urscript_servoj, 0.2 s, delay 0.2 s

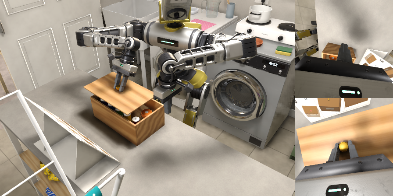R joints 97 31 -84 124 71 -101 101, 417 -90 183, 49 -10 -87, -20 -98 0, 27. L joints 122 39 -115 92 114 -86 -55, 473 197 202, 0 0 -100, 98 -20 0, 0. Torso joints 390. Base. Camera 1171 576 852, -67 -45 -59, -53 85 -5
servoj([1.6939, 0.5363, -1.4691, 2.1585, 1.2390, -1.7687, 1.7674]) # right
rq_move(193) # right
servoj([2.1214, 0.6766, -2.0030, 1.6037, 1.9866, -1.4940, -0.9555]) # left
rq_move(255) # left
set_torso([0.390])
set_base([0.000, 0.000, 0.0000])

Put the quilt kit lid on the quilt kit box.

servoj([1.6808, 0.4240, -1.5065, 2.0950, 1.2049, -1.7569, 1.8191]) # right
rq_move(254) # right
servoj([2.1214, 0.6779, -2.0030, 1.6052, 1.9866, -1.4932, -0.9551]) # left
set_base([0.000, 0.000, -0.0002])
